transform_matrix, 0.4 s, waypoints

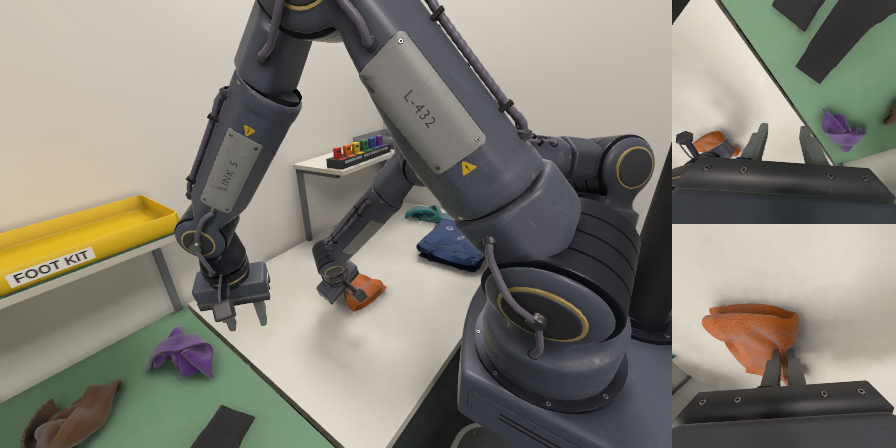R 540 17 25, 29 -44 -85, 13 90 -41, 8. L 478 334 192, 20 -16 -97, 63 78 0, 44. Base. Camera 37 527 563, 64 -65 -41, -74 -67 -9
right matrix: -0.949 0.132 0.287 0.540 -0.007 0.900 -0.435 0.017 -0.316 -0.415 -0.853 0.025; gripper: 0.008
left matrix: -0.751 0.630 0.196 0.478 0.609 0.776 -0.162 0.334 -0.254 -0.003 -0.967 0.192; gripper: 0.044
base: 0.000 0.000 0.000

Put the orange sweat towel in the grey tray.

right matrix: -0.951 0.108 0.289 0.529 -0.006 0.930 -0.367 -0.069 -0.309 -0.351 -0.884 0.157; gripper: 0.005
left matrix: -0.751 0.630 0.196 0.478 0.609 0.777 -0.161 0.334 -0.254 -0.002 -0.967 0.192
